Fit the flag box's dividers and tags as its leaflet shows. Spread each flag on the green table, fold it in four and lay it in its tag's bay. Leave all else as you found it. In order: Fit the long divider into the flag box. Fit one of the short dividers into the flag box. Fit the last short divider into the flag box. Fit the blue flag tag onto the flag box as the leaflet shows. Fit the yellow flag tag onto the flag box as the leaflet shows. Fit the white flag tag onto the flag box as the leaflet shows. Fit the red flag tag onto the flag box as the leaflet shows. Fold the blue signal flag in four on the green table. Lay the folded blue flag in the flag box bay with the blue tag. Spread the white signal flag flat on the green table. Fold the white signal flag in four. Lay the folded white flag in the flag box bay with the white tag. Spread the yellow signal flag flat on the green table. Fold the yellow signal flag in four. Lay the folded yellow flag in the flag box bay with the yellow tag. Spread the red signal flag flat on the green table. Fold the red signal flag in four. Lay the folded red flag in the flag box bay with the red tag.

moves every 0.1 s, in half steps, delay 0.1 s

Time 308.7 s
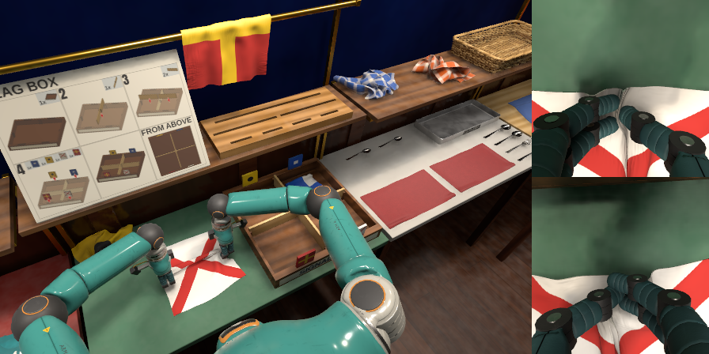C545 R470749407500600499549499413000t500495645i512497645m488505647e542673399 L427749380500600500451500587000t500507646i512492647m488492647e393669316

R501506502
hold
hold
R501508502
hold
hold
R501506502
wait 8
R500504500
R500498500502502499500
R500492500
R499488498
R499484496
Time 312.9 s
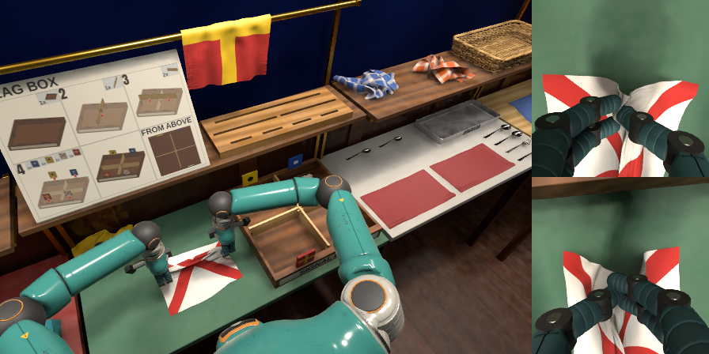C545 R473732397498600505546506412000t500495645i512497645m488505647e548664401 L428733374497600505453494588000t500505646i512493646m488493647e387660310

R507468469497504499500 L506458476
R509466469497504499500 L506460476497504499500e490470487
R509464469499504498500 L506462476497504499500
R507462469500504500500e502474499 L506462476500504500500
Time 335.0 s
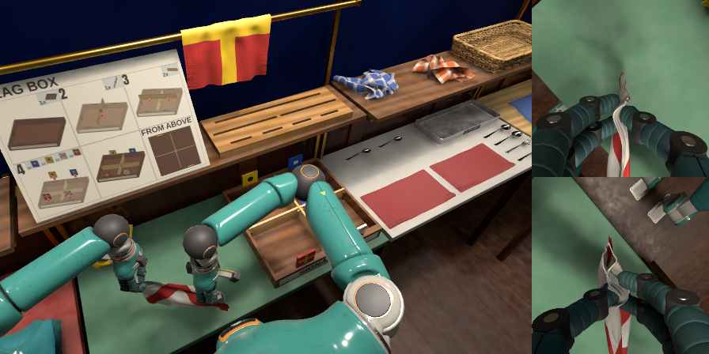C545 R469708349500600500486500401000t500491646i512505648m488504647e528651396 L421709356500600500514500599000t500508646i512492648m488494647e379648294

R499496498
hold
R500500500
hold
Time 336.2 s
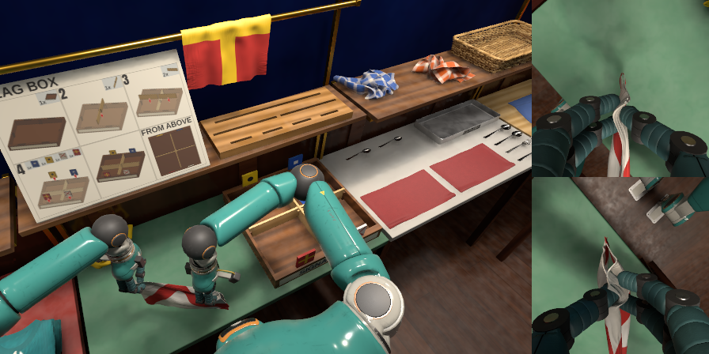C545 R469708349500600500486500401000t500491646i512505648m488504647e528651396 L421708355500600500514500599000t500508646i512492648m488494647e379648294

hold
hold
hold
hold
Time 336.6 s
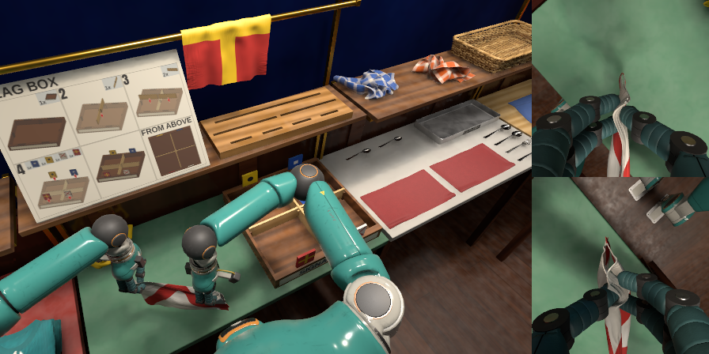C545 R469708349500600500486500401000t500491646i512505648m488504647e528651396 L421708355500600500514500599000t500508646i512492648m488494647e379648294

hold
hold
hold
R501512502 L501512502
R501524504 L500524504
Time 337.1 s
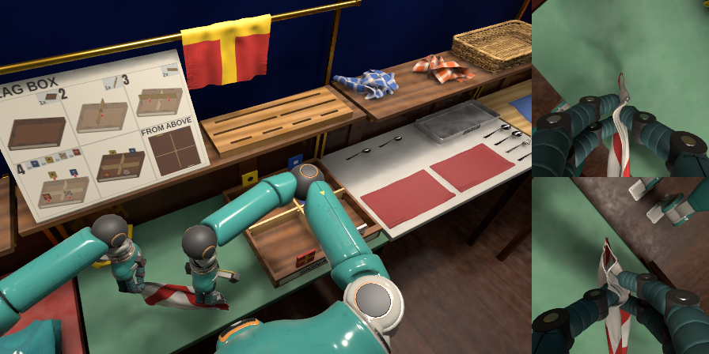C545 R469708349500600500486500401000t500491646i512505648m488504647e528651396 L421708355500600500514500599000t500508646i512492648m488494647e379649294

R500534506 L500534506
R500538511 L500538511
R503540520e511516506 L503540518
R505536528 L504538526e509516524
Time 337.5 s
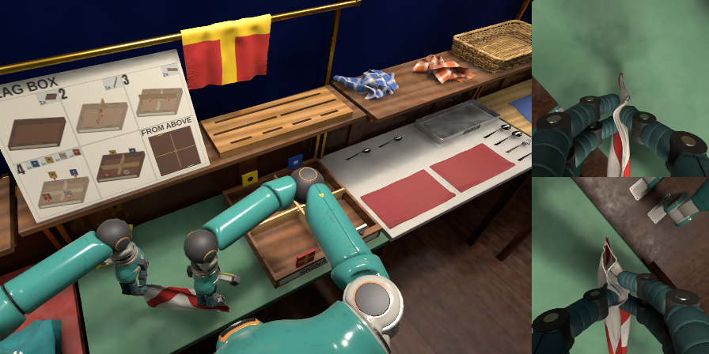C545 R469716351500600500486500401000t500491646i512505648m488504647e529656397 L421716357500600500514500599000t500508646i512492648m488494647e379653296

R505534535 L504534533e513512527
R506532536 L504528537
R507534536 L506536536
R506532536 L506534536
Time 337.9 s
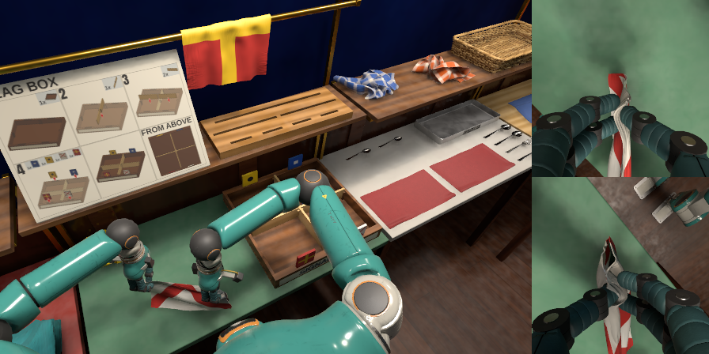C545 R470723358500600500486500401000t500491646i512505648m488504647e534659398 L422723364500600500514500599000t500508646i512492648m488494647e382657303

R504532537 L504532537
R506532536 L504532537
R506532536 L505532535
R506532538 L505532535
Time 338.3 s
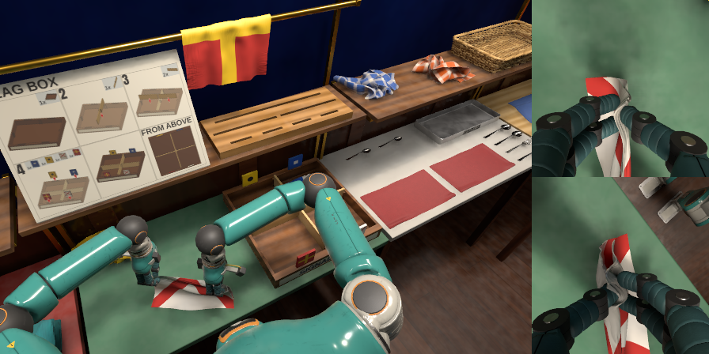C545 R471730366500600500486500401000t500491646i512505648m488504647e539663399 L424730372500600500514500599000t500508646i512492648m488494647e387661309

R506534536 L504532537
R506532536 L504534537
R506532536 L506532536
R504532537 L506532536
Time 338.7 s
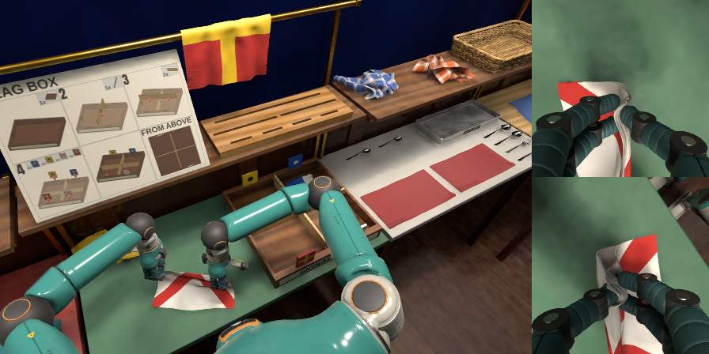C545 R472737374500600500486500401000t500491646i512505648m488504647e542666400 L425738380500600499514500599000t500508646i512492648m488494647e392666315

R506532538 L504532537
R506530538 L504530537
R506526536 L506526536
R504522533 L504522533
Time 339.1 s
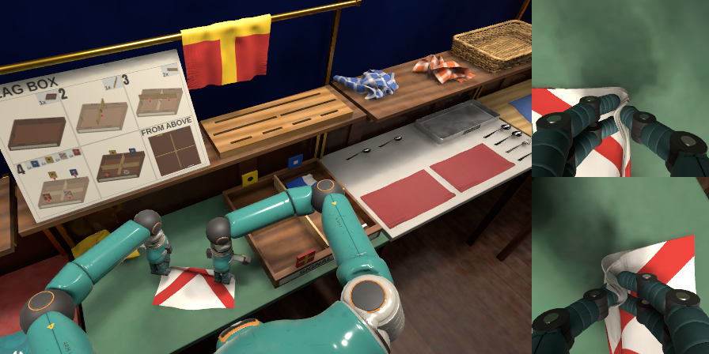C545 R473744382500600500486500401000t500491646i512505648m488504647e545669400 L426744388500600500514500599000t500508646i512492648m488494647e399671321

R504516526 L504516526
R503512520 L502512521
R502506512
hold
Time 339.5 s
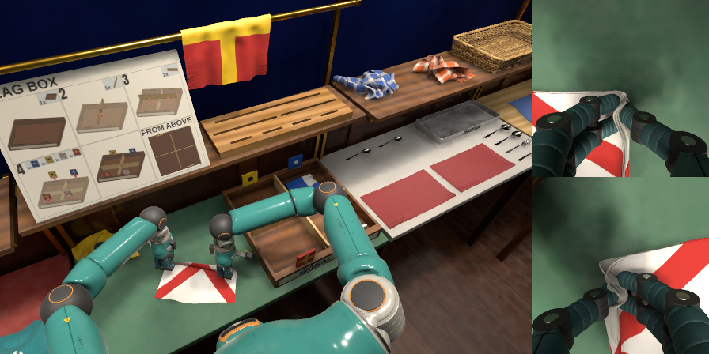C545 R474747387500600499486500401000t500491646i512505648m488504647e546671400 L426747394500600500514500599000t500508646i512492648m488494647e403673324

R500500500 L500500500
hold
Rt500530481m500478487 Lt500471481m500523487
Rt500519488i500487491m500488492 Lt500482488i500516491m500513492
Rt500497496i500507497m500508498 Lt500504497i500496497m500493498
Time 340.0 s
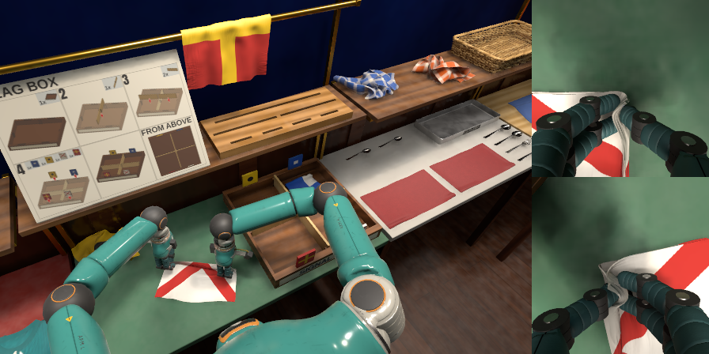C545 R474747388500600500486500401000t500491646i512506647m488505647e546671400 L427747394500600500514500599000t500506645i512495647m488494647e403673324

Rt500481499i500520499m500520499 Lt500521500i500479500m500480500
Rt500478501i500523501m500524501 Lt500524502i500476501m500477501
Lm500483501
Rt500493501i500508501 Lt500507500i500492500m500493500
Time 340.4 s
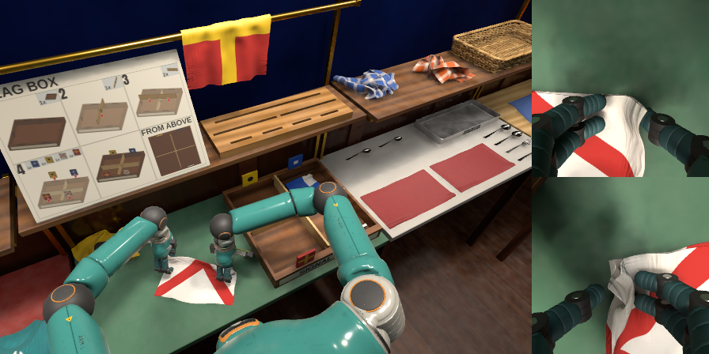C545 R474747387500600500486500401037t500472645i512526647m488526646e546671400 L426747394500600500514500599037t500528646i512474646m488473647e403672324

Rt500499500i500502500m500504500 Li500498500
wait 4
Rm500500501
hold
hold
Rm500499500
R501494502t500498500i500502500m500502500 L499494503t500502500i500498500m500498500
R500482506m500503500 L500480506
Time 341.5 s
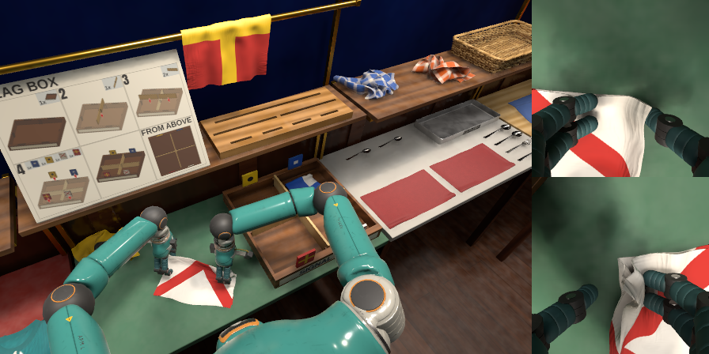C545 R474747388500600500486500401041t500471645i512528647m488528647e546670400 L427747394500600500514500599040t500529645i512471646m488472647e403672324

R501470508503496501500t500498500 L501470504500496500500
R503466507501490502500m500501500 L500466494500490500500
R503468503500484500500 L498468479500484500500e477476485
R503474501500480500500 L497474465500480500500e467476476
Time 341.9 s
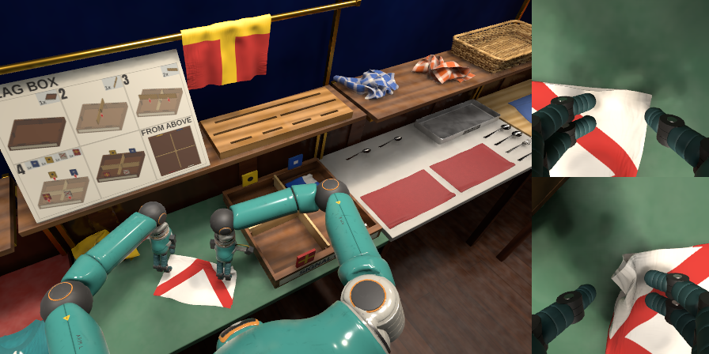C545 R475741389499600500491500400045t500469645i512530647m488531647e548667400 L427741393500600500509500600044t500531645i512470646m488470647e400668323

R503478497500476500500 L495478455499476498500
R501480497500472500500 L496480452499472498500
R499478498500472500500e498480501 L498480451500472500500
R499480498500474500500 L500480451498474501500
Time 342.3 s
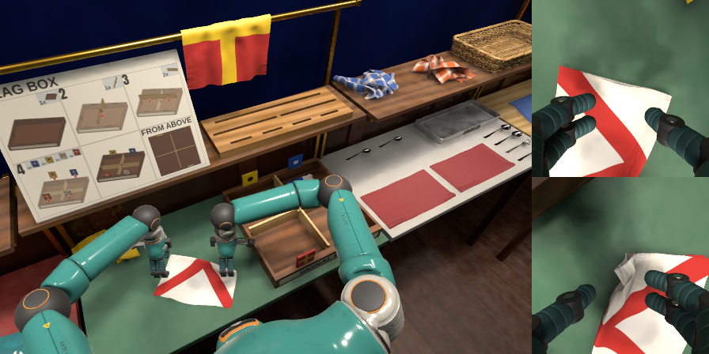C545 R475736389500600500510500401045t500469645i512530647m488531647e548663401 L426736384500600501490500599044t500531645i512470646m488470647e392665316

R499480496500474500500 L500478451497474499500
R499480496500474500500 L502480450499474498500
R497478497500474500500 L505480451499472498500
R495480498500472500500 L505480451499472498500
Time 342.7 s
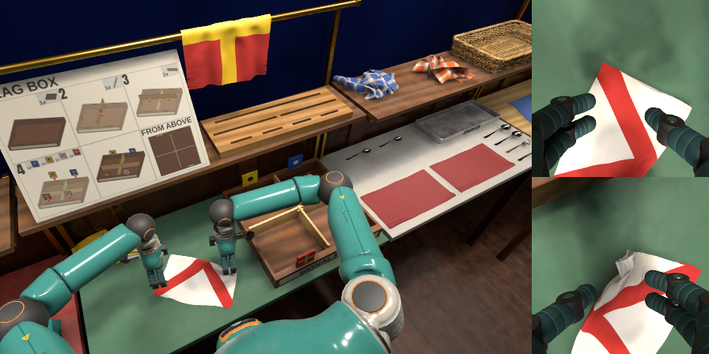C545 R475732388500600500529500404045t500469645i512530647m488531647e548661401 L426732373500600500471500596044t500531645i512470646m488470647e386662309

R493480498500474500500 L505480453500474500500
R493482498500476500500 L507482457500478500500
R493484498500480500500 L506486466497482499500
R495488498500484500500 L504490473497484499500e490486487
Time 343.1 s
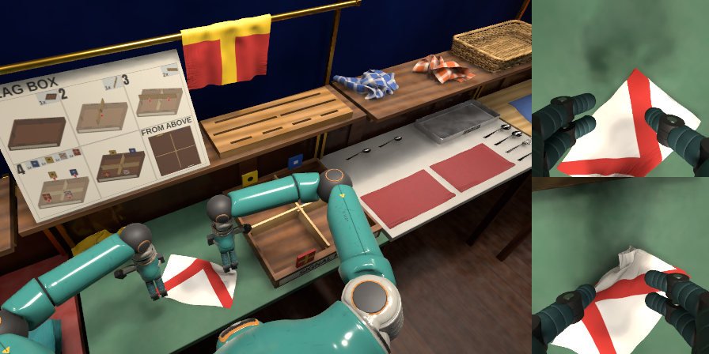C545 R473727388500600500548500412045t500469645i512530647m488531647e547659401 L427727362500600500452500588044t500531645i512470646m488470647e382660303

R497494499500490500500 L504492481500490500500
R500498500 L502496493500496500500
hold
hold
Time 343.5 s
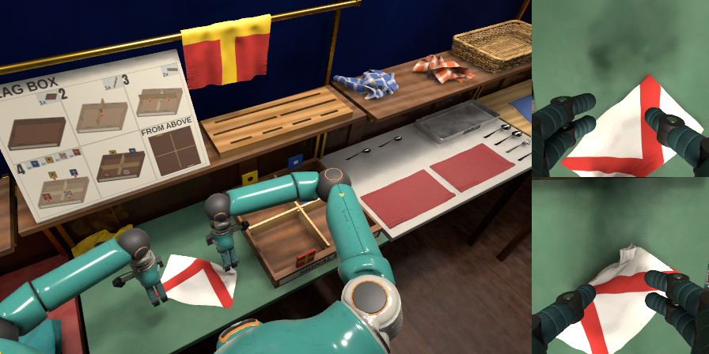C545 R473726387500600500552500415045t500469645i512530647m488531647e546658401 L428726360500600500448500585044t500531645i512470646m488470647e382658302

hold
R493504505502494499500t500502500i500498500m500498500 L506504500500494500500t500498500i500501500m500502500
R487506511502486499500t500506499i500495499m500495499 L514506499500486500500t500495499i500504499m500505499
R482510515500480500500t500502500i500498500m500498500 L521510498500480500500t500499500i500501500m500502500
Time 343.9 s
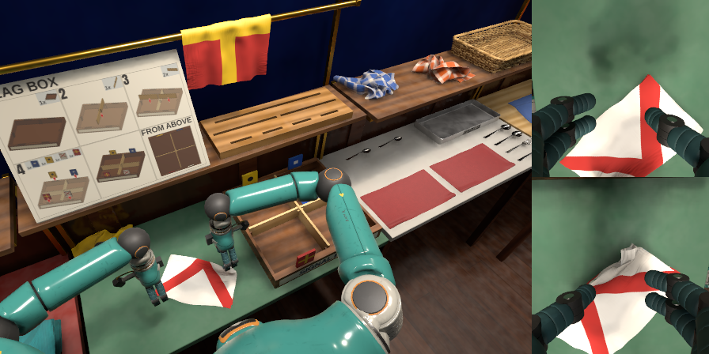C545 R472727388500600501555500416043t500470645i512529647m488530647e545659401 L429727360500600500445500584042t500530645i512470646m488471647e382659302

R481512518500476500500t500499500i500501500 L526512501500476500500m500499500
R479514519500474500500m500501500e481502496 L529514502499474498500t500502501
R477514518501472502500m500501500 L529514504499472498500
R475512514501472502500 L530514506500472500500
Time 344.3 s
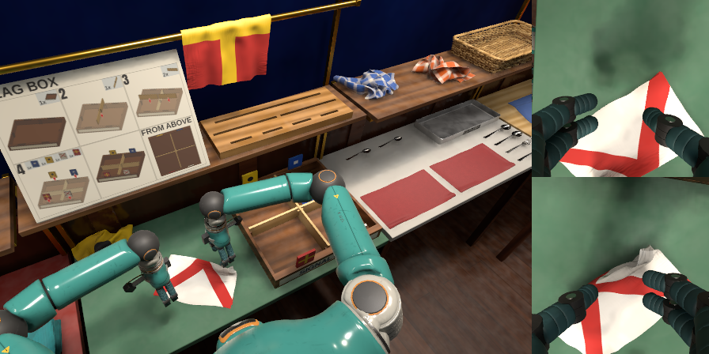C545 R468729392500600500569500427041t500470645i512529647m488528647e541660400 L434729360501600500431501573041t500530645i512471646m488471646e384661306

R477516513500472500500 L529514508500472500500
R478514511500472500500 L527514509500472500500
R478514511500472500500 L528514511500472500500
R479514508501472502500 L527514513500472500500
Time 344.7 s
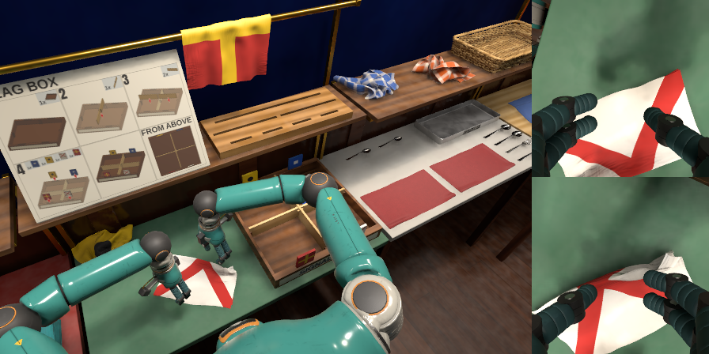C545 R463732395500600500583500444042t500470645i512529647m488529647e536662399 L440732362500600500417500556042t500530646i512471646m488471646e388664311

R481514505501472502500 L527514515499472498500
R482514505502472499500 L525516516499472498500
R482518503502472499500 L524518517500472500500
R482524498500472500500 L520524514500472500500
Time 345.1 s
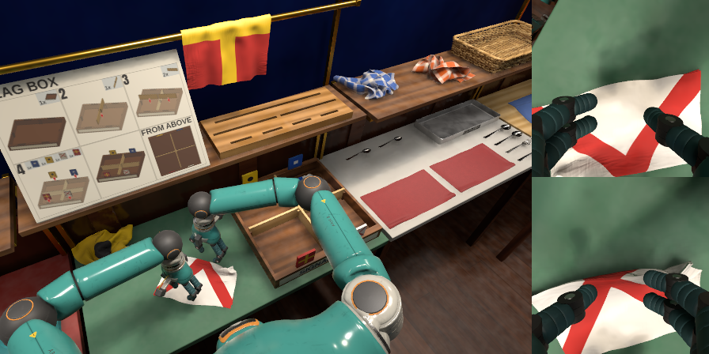C545 R459735396500600500593500463042t500470645i512529647m488529647e532664397 L446736365500600499407501538042t500530646i512471646m488471646e392667315

R483532494500474500500 L520532512502474499500
R486538492501480502500 L514538509502478499500
R489538494501484502500 L509538507500484500500e513516510
R495534498 L506534504500492500500
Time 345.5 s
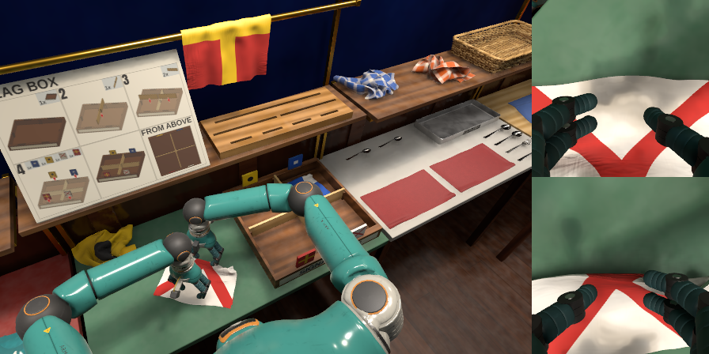C545 R455743395500600500598500479042t500470645i512529647m488529647e529669396 L449743368500600500402500520042t500530646i512471646m488471646e395672318

R499528498500496500500e494508496 L503526503500496500500
R500518500 L500516500
hold
hold
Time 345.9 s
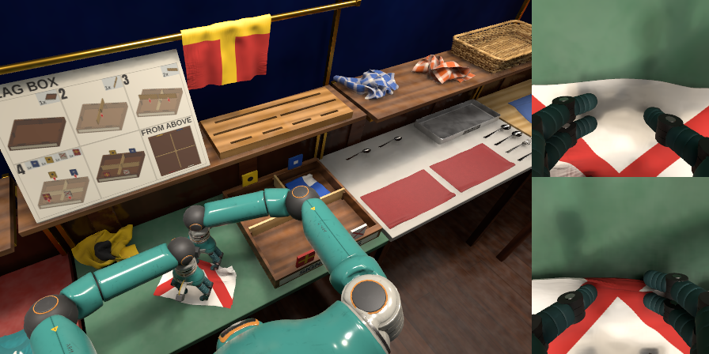C545 R455747395500600500598500482042t500470645i512529647m488529647e528670395 L450747368500600500402500517042t500530646i512471646m488471646e396673318

L500500500
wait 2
R500498500
hold
R500498500
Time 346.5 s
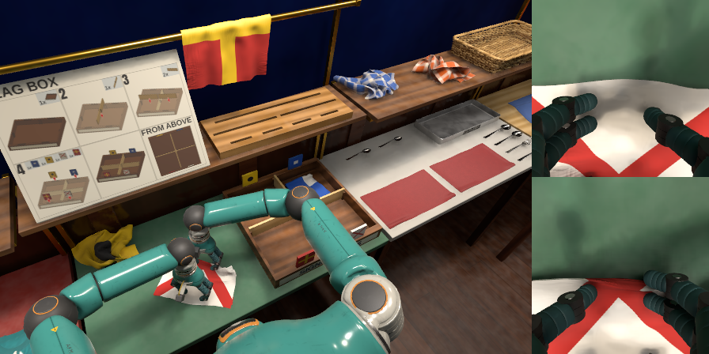C545 R455747394500600500598500482042t500470645i512529647m488529647e528670395 L450748368500600500402500518042t500530646i512471646m488471646e396673318

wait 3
R500502500 L500502500
R500504500 L500504500
R500506500 L500506500
R500506500 L500506500
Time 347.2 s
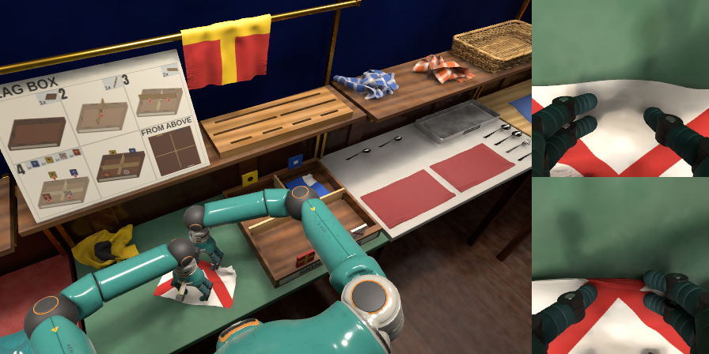C545 R455748394500600500598500482042t500470645i512529647m488529647e528671395 L450748368500600500402500518042t500530646i512471646m488471646e396674318

R500506500 L500506500
R500508500 L500506500
R500508500 L500508500
R500508500
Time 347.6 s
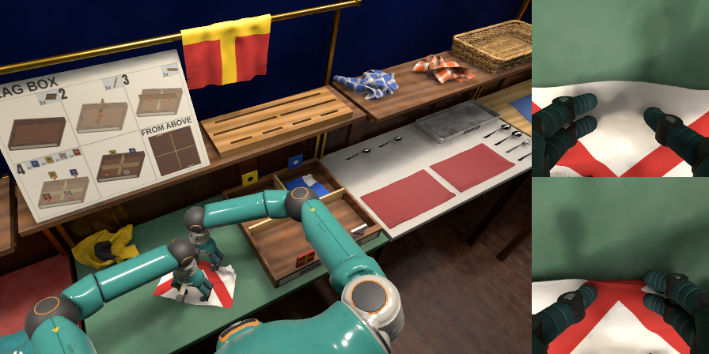C545 R455749394500600500598500482042t500470645i512529647m488529646e527671395 L450749368500600500402500518042t500530646i512471646m488471646e396674318

hold
Li500500501
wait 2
Li500499501
R500502500m500501501 Lt500499500
R500496500
R499490498t500500501
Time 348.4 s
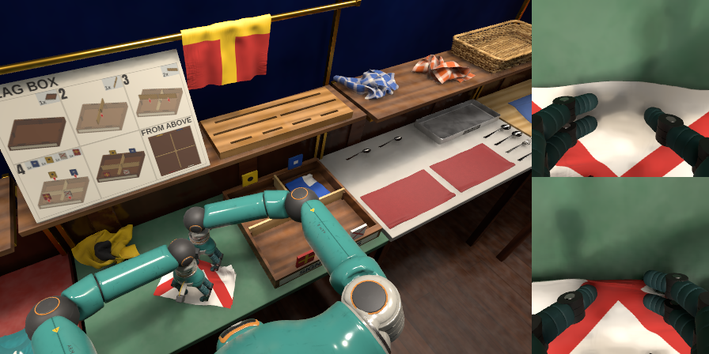C545 R455749394500600500598500482042t500470645i512529647m488529647e527671395 L450749368500600500402501518042t500530646i512471646m488471646e396674318

R500488494
R498494490
R498502490
R497508493m500499500
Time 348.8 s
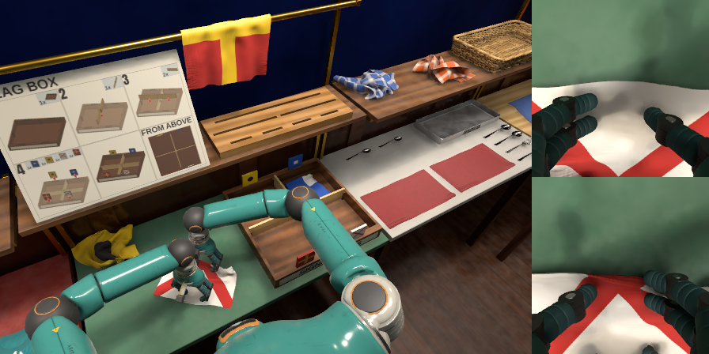C545 R455748392500600500598500482043t500470646i512529647m488530647e528671395 L450749368500600500402501518042t500530645i512471646m488471646e396674318

R499512496t500500499 Li500498501
R500510500 Lt500499500
hold
hold
hold
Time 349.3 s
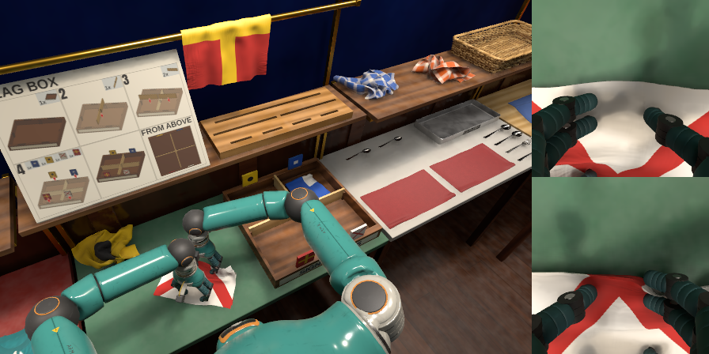C545 R455749392500600500598500482042t500470645i512529647m488529647e527671395 L450749368501600500402501518042t500530645i512471646m488471646e396674318

R498506501
L499506498
hold
R500506500
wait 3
Rt500504500i500495500m500495500 Lt500495500i500504500m500505500
Li500505500
Rt500504500i500495500 L500506500t500495500
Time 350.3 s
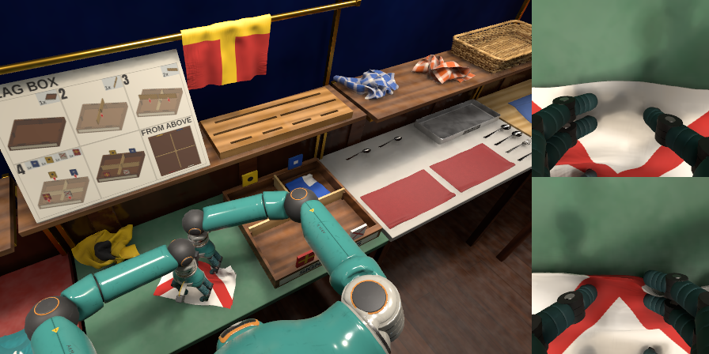C545 R455749392500600500598500482039t500472645i512527647m488528646e527672395 L450749368501600500402501518038t500528646i512472646m488473646e396674318

Rt500504500i500495500m500495500 Lt500495500i500505500m500505500
Rt500504500i500495500 Lt500495500i500505500
Rt500504500i500495500m500496500 Lt500495500m500505500
Rt500504500i500495500m500496500 Lt500495500i500504500m500505500
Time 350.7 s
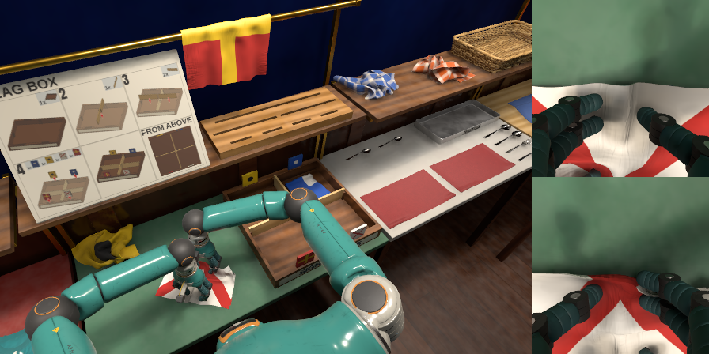C545 R454749392500600500598500482029t500476645i512521647m488524646e527672395 L450749368500600500402500518027t500523645i512477646m488478646e396674318

R501508502t500504500i500495500m500496500 Lt500495500i500504500m500505500
Rt500504500i500495500m500496500 Lt500495500i500504500m500505500
R500506500t500504500i500495500m500496501 Lt500495500i500504500m500505500
Rt500504500i500495500 Lt500495500i500504500m500505500
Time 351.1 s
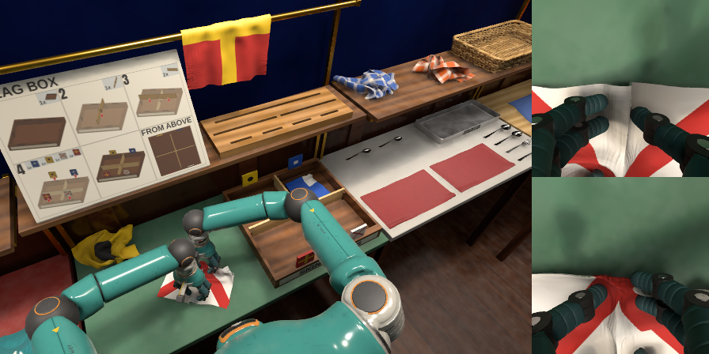C545 R454749392500600500598500482021t500480645i512516647m488520646e527672395 L450749368500600500402500518017t500517645i512482646m488484647e396674318

Rt500504500i500495500m500496501 Lt500495500i500504501m500505500
Rt500505500i500495500m500496500 L499506498t500495500m500505500
Rt500505500i500495500m500496500 Lt500495500i500504500m500505500
Rt500505500i500494500m500496500 Lt500495500i500505500m500505500
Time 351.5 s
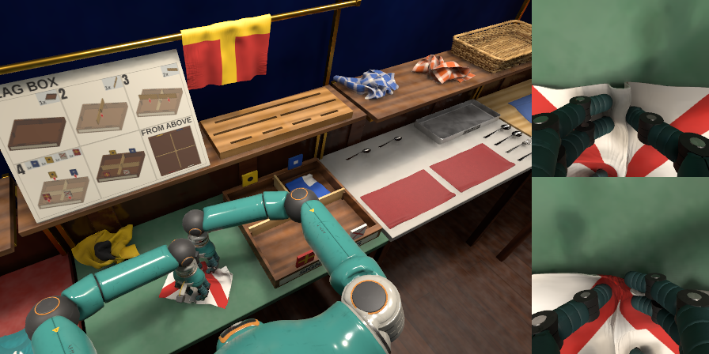C545 R454749392500600500598500482011t500485645i512511647m488516646e527672395 L450749368500600500402500518008t500512646i512485647m488489647e396674318

R501508502t500505500i500494500m500496501 Lt500499500i500505500m500506500
Rt500505500i500494500 Li500506500m500507499
Rt500501499i500493499m500495500 Li500506499m500508498
R501508502t500504498i500496498m500497499 L497506499t500499499i500507499m500503498
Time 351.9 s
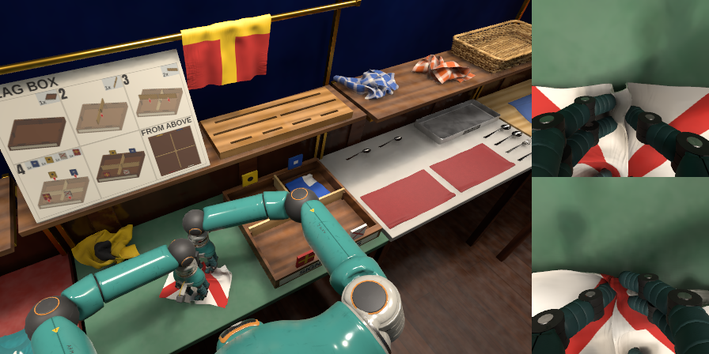C545 R454749392499600500598501482006t500487647i512506648m488514647e527672395 L450748368501600500402501518006t500513646i512489647m488491648e396674318

Rt500508497i500494497m500495498
R500506500t500512495i500492496m500493497 Li500506499m500502499
Rt500511496 Li500506499
Li500506500
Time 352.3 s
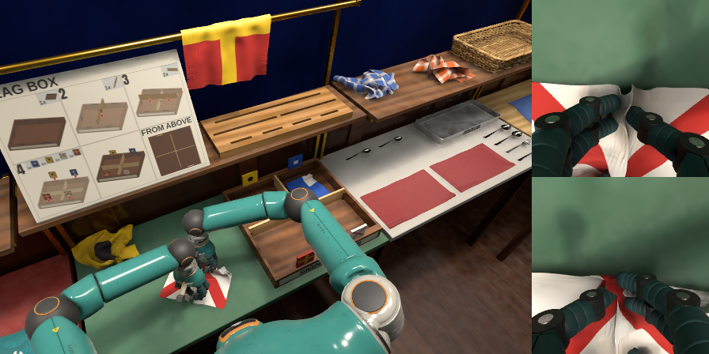C545 R454749392500600500598500482000t500490645i512504647m488510645e527672395 L450749368501600500402501518004t500513646i512493647m488491647e396674318

Ri500493497m500497499 L497506499i500506500
R501506502 Lt500496499i500503499m500504499
Lt500492497i500505497m500507497
Lt500489496i500507496m500508496
R501508502
Lm500508497
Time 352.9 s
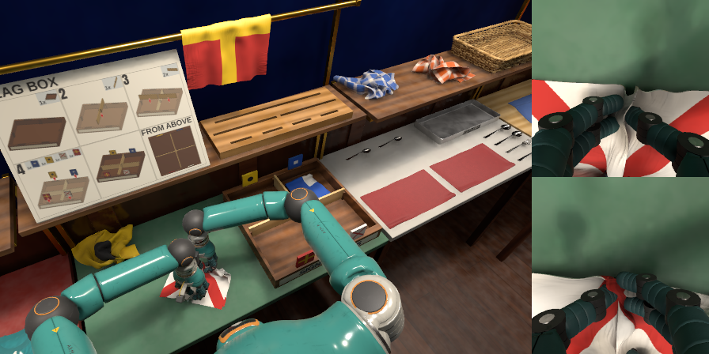C545 R454749392499600500598501482000t500490645i512504647m488510645e527672395 L450749368500600500402500518001t500512646i512495647m488492647e396674318

hold
L500508500
hold
R503506501
hold
L499506498
R501508502
hold
hold
R501506502
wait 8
R503508501
hold
hold
R501506502
hold
hold
R502492499 L499492498
R503476497 L499476498
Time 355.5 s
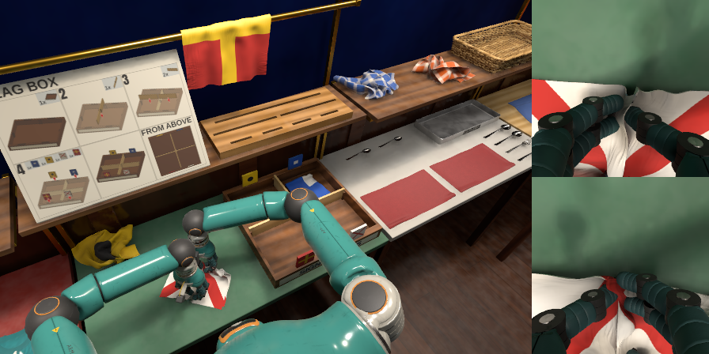C545 R454749392500600500598500482000t500490645i512505647m488510645e527671395 L450748368500600500402500518001t500512646i512495647m488492647e396674318

R503458497 L501458497
R506446493501502502500 L505448496501502502500
R511442489501506502500 L506444493501508504500
R515442488500510504500 L507442491500510506500
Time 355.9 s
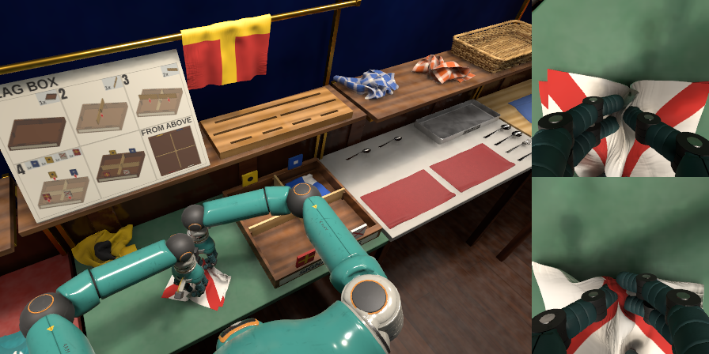C545 R455739391499600501598501481000t500490645i512505647m488509645e530666397 L451739367499600500402499519000t500511645i512495647m488492647e395668318

R515442488500512506500 L506442489501512508500
R516442487500514506500 L506442489501514508500
R518440486500514506500 L507442491503514507500
R518442486502514506500e528462506 L507442491503514507500
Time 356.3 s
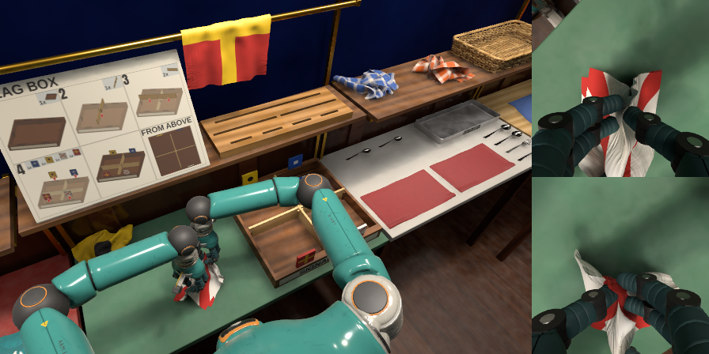C545 R459726388494600502596506472000t500490645i512504647m488509645e537659399 L452726365494600502404494528000t500511645i512495647m488492647e395660320

R516450487503516507500 L505450492501516508500
R515458488503518507500 L502458495501518508500
R515470490503522507500 L499470498503522507500
R516474492504526509500 L496474501505526509500
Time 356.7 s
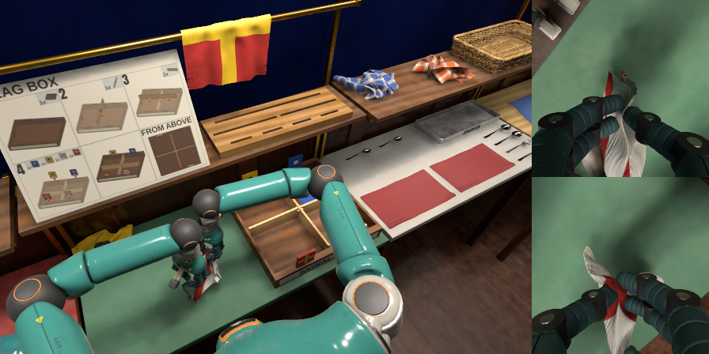C545 R462716385489599505591512460000t500491645i512504647m488509645e542653400 L453716364489599505409488540000t500511645i512495647m488492647e396654320

R516478492504528509500 L495480504506528510500
R516480492505528509500 L495480504506528510500
R514482492505528509500 L497480503506528510500
R513482490505528509500 L497480503505528509500
